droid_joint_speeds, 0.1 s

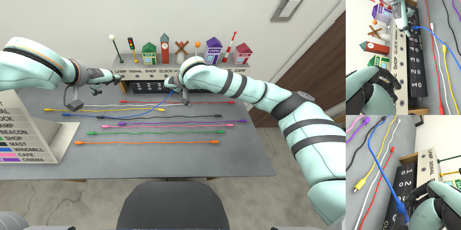R joints 77 38 -57 105 71 -82 33, 550 -1 120, 35 -17 -92, 45 89 1, 1, tips 16 30 89, 16 49 90, 5 38 53. L joints 99 93 -79 135 83 -65 42, 478 234 205, 30 29 -91, -71 71 -1, 30, tips 13 -10 91, 13 -68 91, 5 -37 62. Torso joints 194. Base. Head 0 46. Camera 169 1 500, 55 0 -83, 0 -100 0

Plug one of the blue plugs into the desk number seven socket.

[-0.41, 0.66, 0.28, -0.21, 0.82, 0.84, -2.08, 1.00, 0.000, 0.000, 0.000, 0.000, 0.000, 0.000, 0.000, 0.000, 0.000, 0.00, 0.00, 0.00, 0.00, 0.00, 0.00, 0.00, 0.63, 0.000, 0.000, 0.000, 0.000, 0.000, 0.000, 0.000, 0.000, 0.000, 0.000, 0.000, 0.000, 0.00, 0.00, 0.00]
